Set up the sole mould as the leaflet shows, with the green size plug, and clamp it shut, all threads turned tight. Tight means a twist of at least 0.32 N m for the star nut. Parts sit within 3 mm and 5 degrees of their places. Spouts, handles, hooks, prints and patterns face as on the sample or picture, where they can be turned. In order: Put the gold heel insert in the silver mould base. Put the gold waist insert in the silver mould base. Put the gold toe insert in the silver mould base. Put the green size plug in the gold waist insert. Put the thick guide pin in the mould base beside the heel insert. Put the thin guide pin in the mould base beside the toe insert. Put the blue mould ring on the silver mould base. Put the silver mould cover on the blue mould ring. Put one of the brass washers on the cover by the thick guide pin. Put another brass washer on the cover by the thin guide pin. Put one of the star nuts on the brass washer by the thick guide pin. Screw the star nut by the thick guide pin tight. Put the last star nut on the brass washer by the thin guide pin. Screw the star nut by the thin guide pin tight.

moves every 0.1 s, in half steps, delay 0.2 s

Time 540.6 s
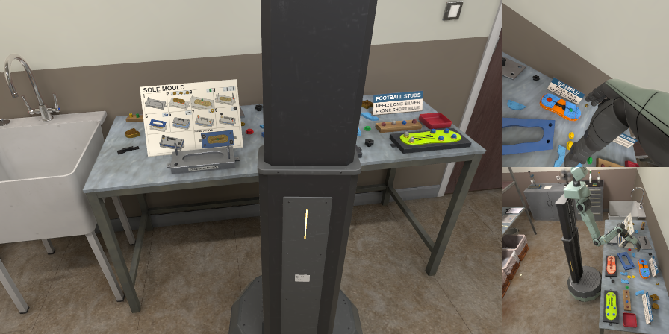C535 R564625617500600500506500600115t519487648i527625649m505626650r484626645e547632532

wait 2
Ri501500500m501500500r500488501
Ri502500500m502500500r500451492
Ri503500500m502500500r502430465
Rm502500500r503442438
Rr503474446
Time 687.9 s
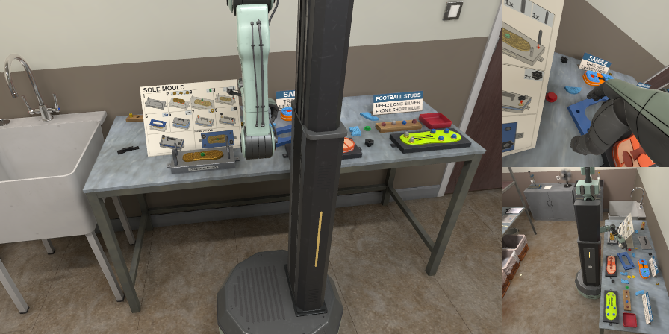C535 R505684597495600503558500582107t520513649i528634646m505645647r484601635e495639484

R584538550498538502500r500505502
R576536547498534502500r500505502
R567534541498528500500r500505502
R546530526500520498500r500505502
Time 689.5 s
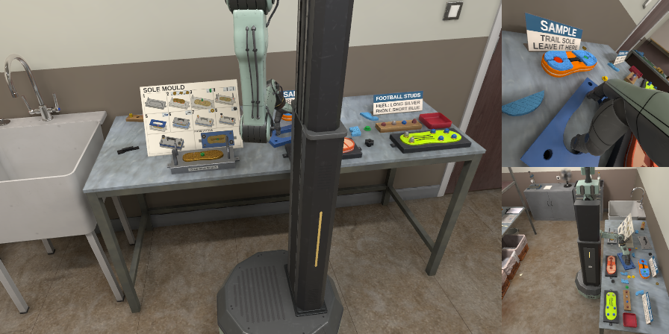C535 R530702612494600502586504552107t520513648i528634646m505645647r483628643e496640506

R505510503r500504500
R506510501r499505499
R506508501
R506506501r499504499
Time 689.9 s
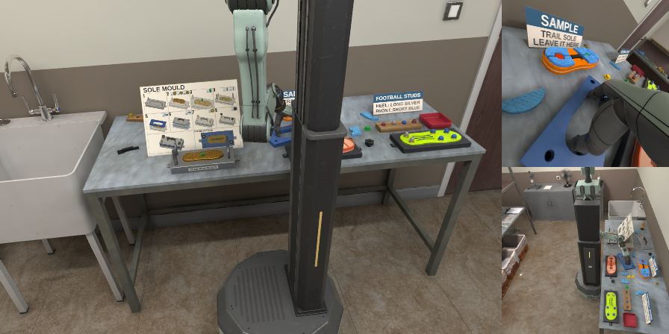C535 R531705612494600502586504552107t520513648i528634646m505645647r483634643e496640507

Rr499503499
Rm499501500r499502499
Rr499500499
Rm499502501
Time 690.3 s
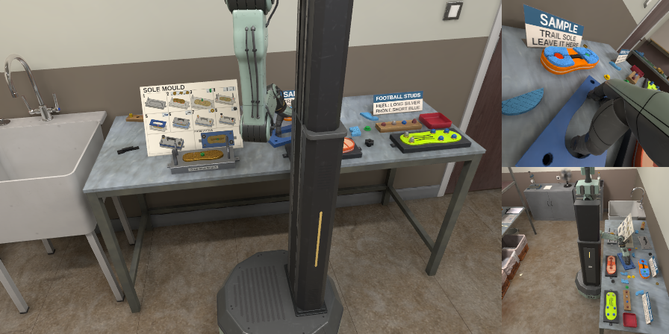C535 R531705613495600503586503552107t520513648i528634646m505645646r483636643e496640507

Rt496490500i502508496m500510497r498511495
Rt497485501i502507496m500517491r497516492
Rt501477499i502507496m501517491r496516492
Rt505474496i503507496m501513492r494515491
Rt509467492i505507496m501511493r492515491
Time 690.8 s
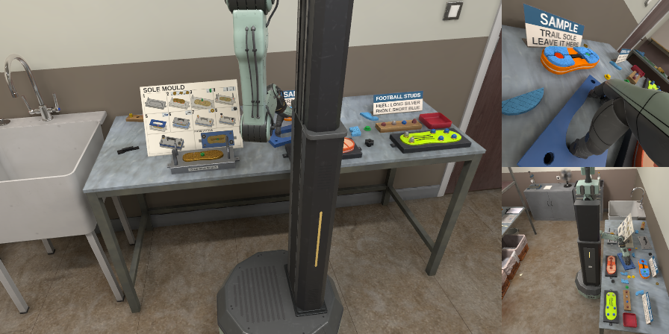C535 R531705613494600502586504552115t517505650i529638643m505657642r483643639e496640507

R500504498500500500500t512463489i506507496m501514490r491515491
Rt513462488i507507496m501516489r489515491
Rt513462488r487515491
Rt512461487i508506496r487515491
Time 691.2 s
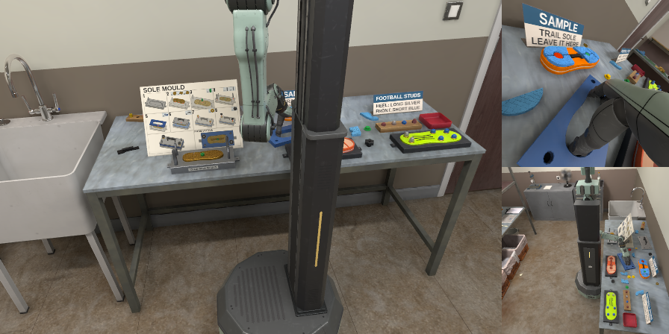C535 R532705612494600502585504552115t519505651i529639643m506657642r484643640e496640507

Rt512460487
hold
hold
R498502500
R498500500
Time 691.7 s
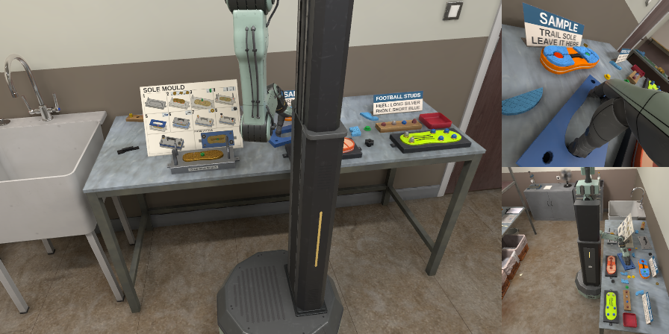C535 R532705612494600502585504552115t519505651i530639643m505657642r484642640e496640507

R498496500
R498494502
R500490502
R500486502
R500482500
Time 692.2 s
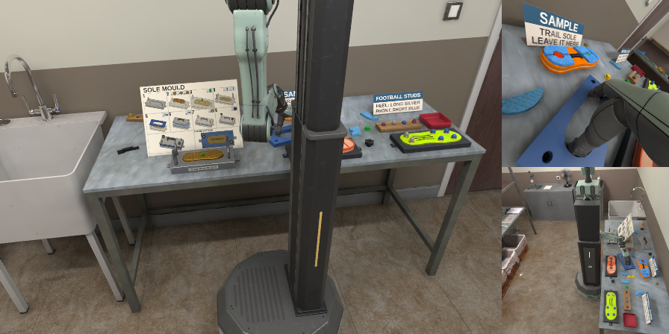C535 R531705612494600502585504552115t520505651i530639643m505657642r484642640e496640507

R500480500
hold
hold
R502484500
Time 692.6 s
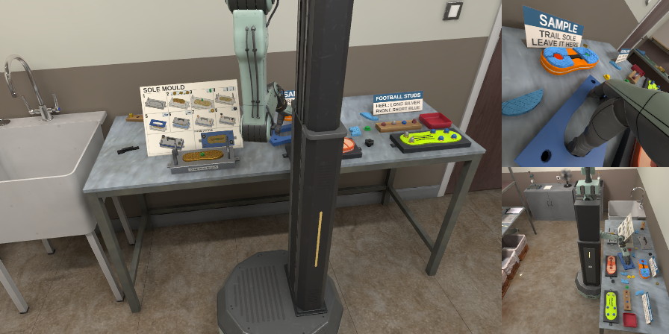C535 R531703612493600502586505552115t522505651i530639643m505656643r484641641e496640507

hold
hold
R498484498
R496472497501498496500
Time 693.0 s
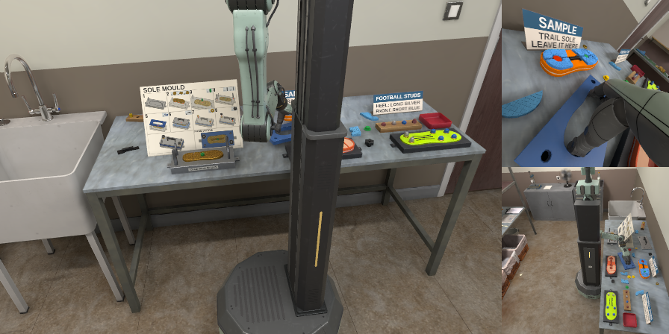C535 R531702613493600502586505552115t522505651i530639643m505656643r484641641e496640507

R490466488501492496500
R483464474501484496500
R475462462502478498500
R469460455502474498500
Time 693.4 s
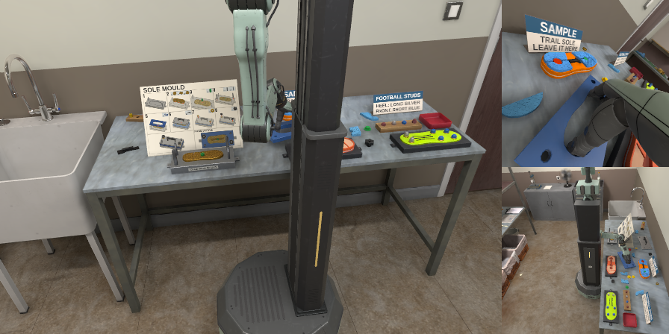C535 R530698611494600502583504555115t522505651i530639643m505656643r484641641e496640503

R464456446503468496500
R459452442503464496500
R458452438502464498500
R456452438500464498500
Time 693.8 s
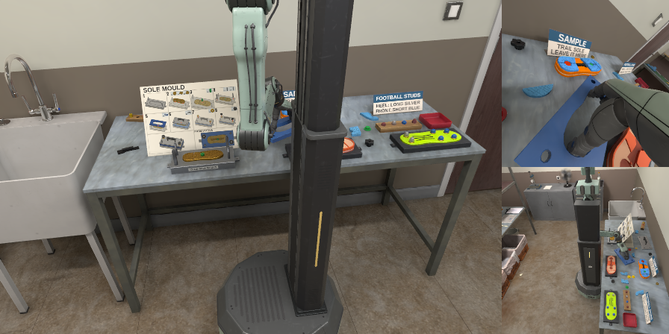C535 R523690600495600502569502572115t522505651i530639643m505656643r484641641e493639487

R456452436500462498500
R456454438502462500500
R457456440502462500500
R457456442502462498500
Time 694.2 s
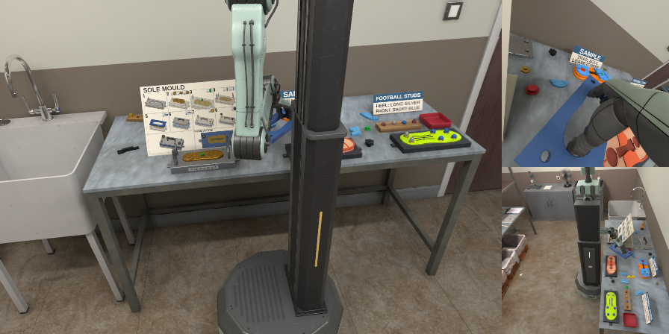C535 R513681586496600502546500589115t522504651i530639643m505656643r484641641e489636471

R458460448502462500500
R457466452502462500500
R458470458502464500500
R459472463500464500500
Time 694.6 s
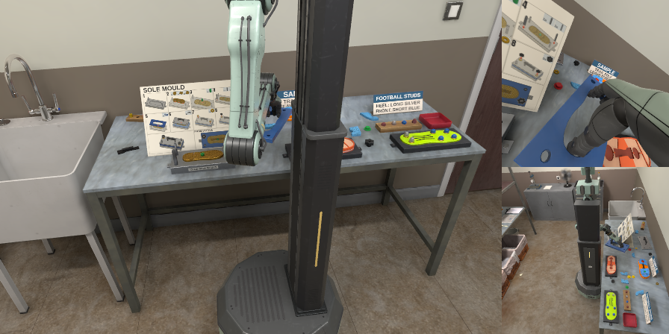C535 R503673574496600502518499598115t522504651i530639643m505656643r484641641e485631459

R460476467500462502500
R459480471500462502500
R458484475500462500500
R459486479502462500500
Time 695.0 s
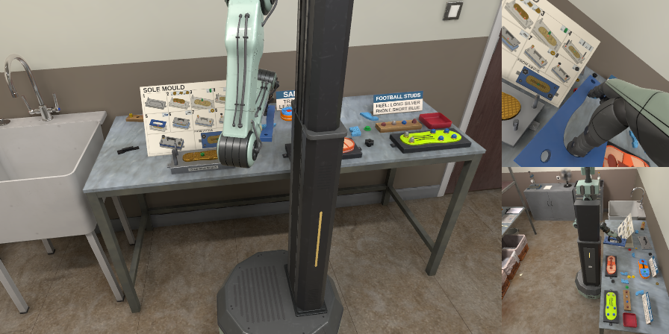C535 R494668566496600501489499599115t522504651i530639643m505656643r484641641e483628455

R461488482500462502500
R461490484500462502500
R459492489500464500500
R461494492500464500500
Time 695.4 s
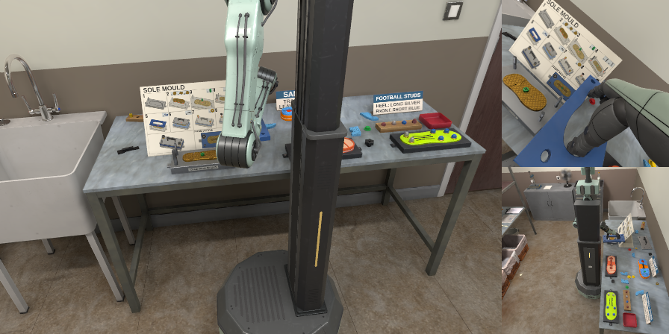C535 R485667562496600499461500592115t522504651i530639643m505656643r484641641e484629455

R461496492500462502500
R462498496500462502500
R462500498500462500500
R461500500502464500500
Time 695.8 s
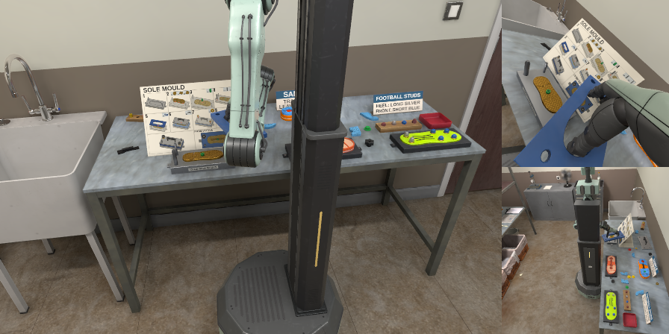C535 R477667560498600497436501577115t522504651i530639643m505656643r484641641e489632460

R461502500502464502500
R463502500500464502500
R463504502500462500500
R463502502502462500500
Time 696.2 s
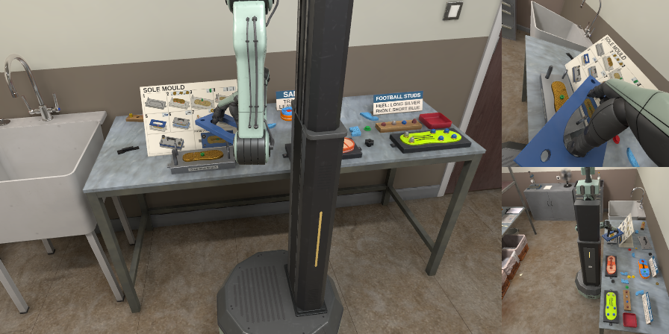C535 R468669559500600496417502556115t522504651i530639643m505656643r484641641e495635468

R463502500502464502500
R463502500500464502500
R463502500500464500500
R463502502502464500500
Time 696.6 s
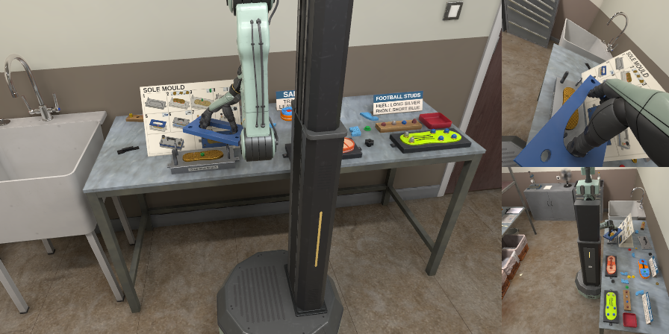C535 R460671560503600496404504529115t523504651i530639643m505656643r484641641e498638478

R463504502502464502500
R465502501500464502500
R467500499500468502500
R471500500502472502500
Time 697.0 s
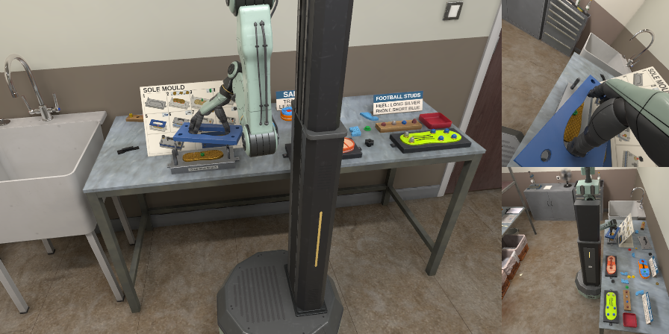C535 R452674560505600497400505501115t522504651i530639643m505656643r484641641e498639488

R478500499501478504500
R484498499499482504500
R488496500500488502500
R492498500502494502500
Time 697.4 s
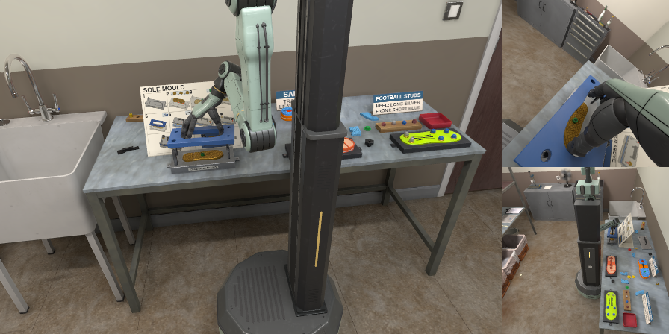C535 R446676560506600498402506481115t523504651i530639643m505656643r484641641e497640495

R498496502502496502500
R500494500499500504500
hold
R500492498501500504500
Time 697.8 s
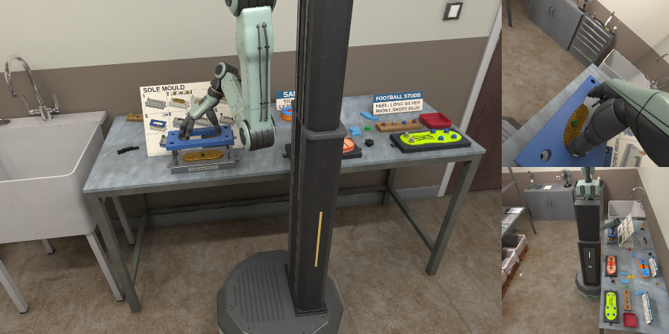C535 R444676561506600498403506475115t522504651i530639643m505656643r484641641e497640496

hold
hold
hold
R502492500
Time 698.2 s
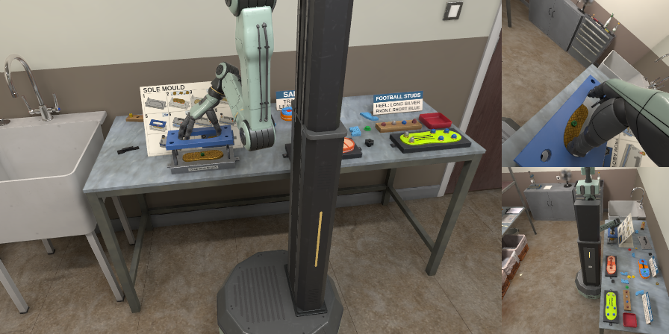C535 R444676560505600498403505476115t522504651i530639643m505656643r484641641e497640495

R502494500499500504500
R504500499
R504504499501500504500
R502508498
R502508498
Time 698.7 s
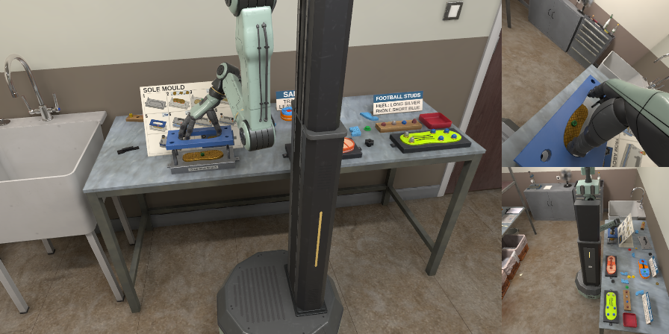C535 R445677560504600498403503476115t523504651i530639643m505656643r484641641e497640495

R502506500
R500506500
R500506500
R500510498
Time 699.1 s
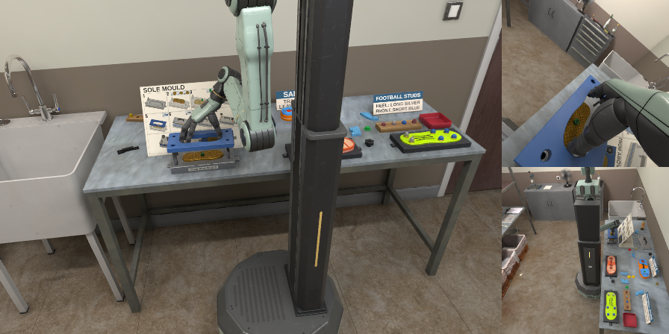C535 R445681561503600499403503476115t522504651i530639643m505656643r484641641e498640494

R500514498
R502520498
R502524498
R502526498
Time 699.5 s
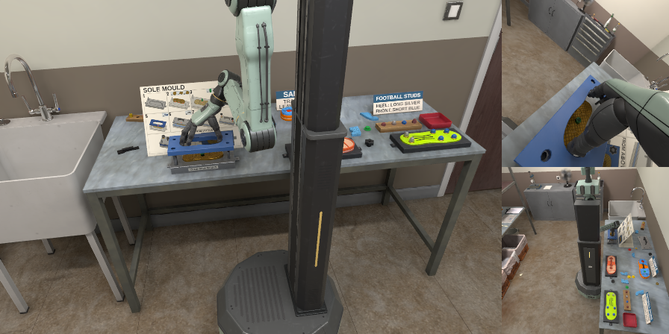C535 R445685561504600499403503475115t522504651i530639643m505656643r484641641e498640493

R500526498
R500522498
R502514498
R502508498
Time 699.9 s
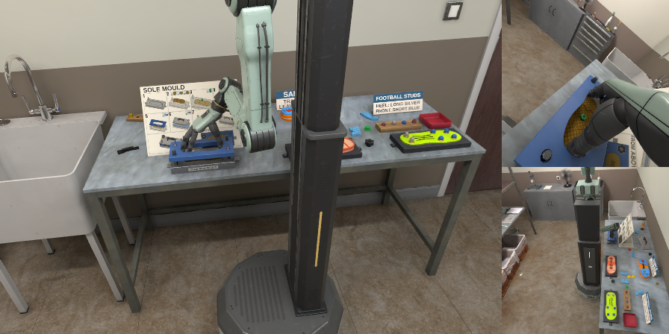C535 R445692560504600498403503475115t522504651i530639643m505656643r484641641e498640492

R500504498
hold
hold
Rt497489498i498491504m500490504r499491503
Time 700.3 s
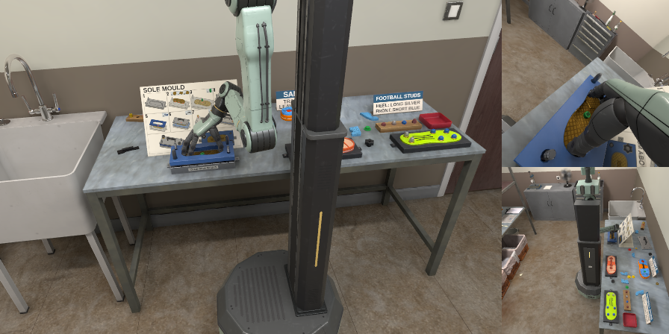C535 R445695560504600499403503475115t522504651i530639643m505656643r484641641e498640492

Rt491497498i497487506m500486506r499489504
R502496500t487499497i498490504m500488505r499491503
R504506501500500500500t487500497i499495502m500493503r500495502
hold
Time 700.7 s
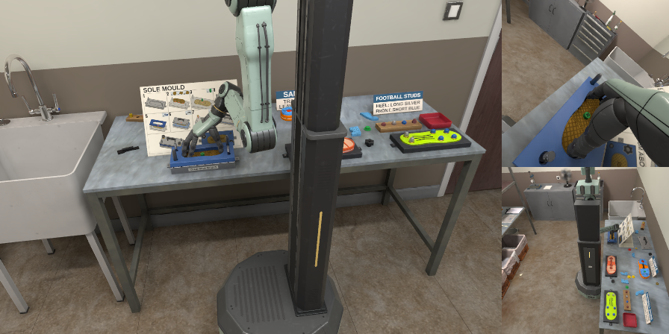C535 R444695560503600499403503475115t517502650i527628648m505645647r483633644e498640492

R502504500t498495499m500498501r500499500
Rt505494499m500495502
Rt509494499m500493502
Rt510496499m499492502
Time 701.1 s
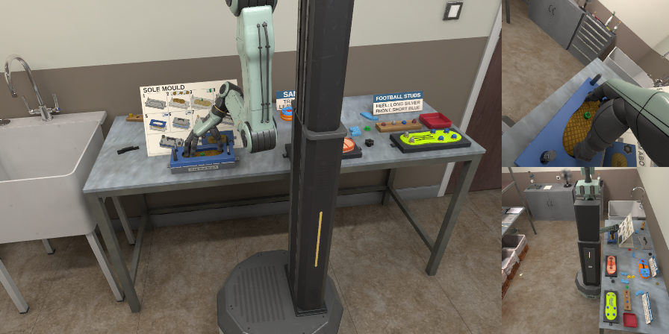C535 R445695560503600499403502475109t510505648i527625649m505642648r483629645e498640492

Rt505500499m499491502
Rt499504499m500492502
Rt498505500m500491503
hold
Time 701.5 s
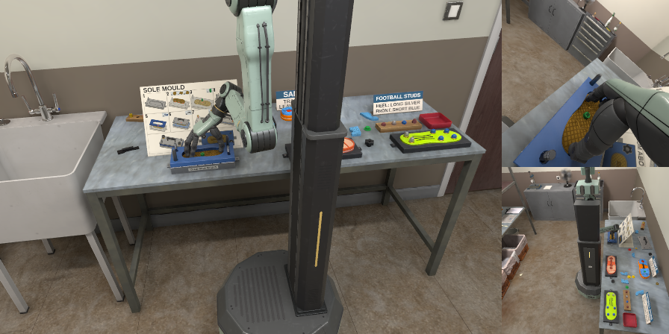C535 R445695560502600499403502475110t520503647i527625649m505639649r483629645e498640492

R502498500
R502492498
R502484498
R500478498
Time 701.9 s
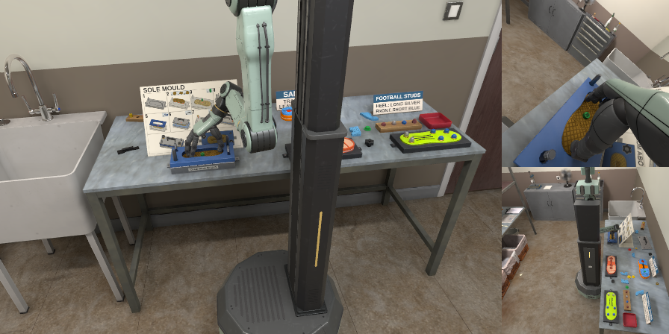C535 R445694560502600499403502475102t518507647i527625649m505633651r483629645e498640492

R500478500
R500482500
R500488500
hold
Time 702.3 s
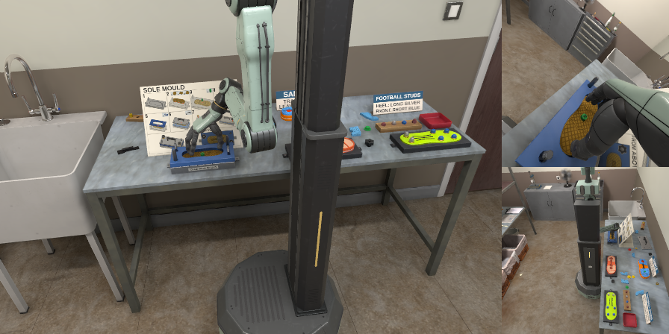C535 R445690560503600499403503475101t518508648i527625649m505631652r483629645e498640492

hold
hold
Rt502486501i504494501m503489498r501444491
Rt502486502i504498501m503492498r503418454
Rt502486500i503502499m502498498r504435435
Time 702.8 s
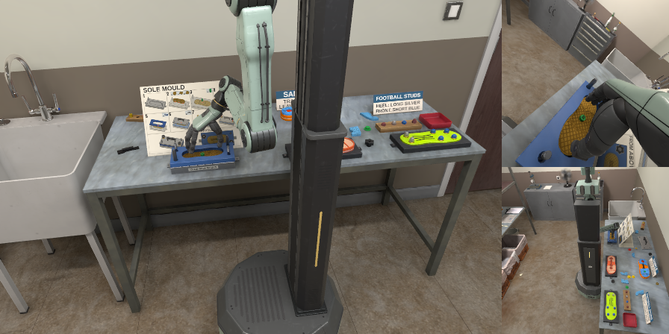C535 R445689560503600499403503475101t518507648i527625649m505630652r483627645e498640492

Rt501491498
hold
Rt500496499r500500494
Rr500500498
